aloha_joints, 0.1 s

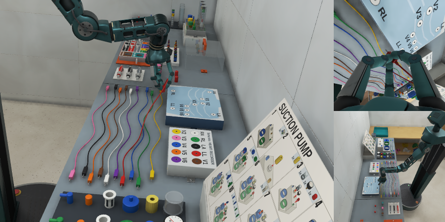R joints 2 28 72 21 -100 75, 561 -25 108, 19 -31 -93, 22 -91 34, 1, tips 0 0 148, 11 6 152, -11 7 151. Torso joints 808. Base. Camera 242 -1289 705, 23 85 -48, 97 -22 9
[0.041, 0.485, 1.258, 0.364, -1.743, 1.304, 0.00, 0.000, 0.000, 0.148, 0.011, 0.006, 0.152, -0.011, 0.007, 0.151, 0.808, 0.000, 0.000, 0.000]

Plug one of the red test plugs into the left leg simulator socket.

[0.020, 0.496, 1.227, 0.214, -1.724, 1.222, 0.08, 0.000, 0.009, 0.143, -0.016, -0.007, 0.133, 0.016, -0.006, 0.132, 0.808, 0.000, 0.000, 0.000]
